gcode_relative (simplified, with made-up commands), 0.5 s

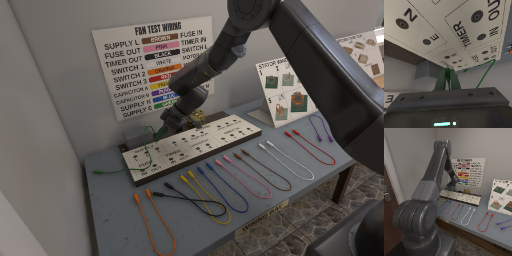R 731 242 907, 34 60 -72, -87 49 0, 11. Base. Camera 30 431 1335, 78 -38 -49, -48 -88 -9

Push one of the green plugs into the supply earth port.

G91 G1 X0.6 Y2.0 Z-6.7 A0.0 B0.0 C0.0 S0.5
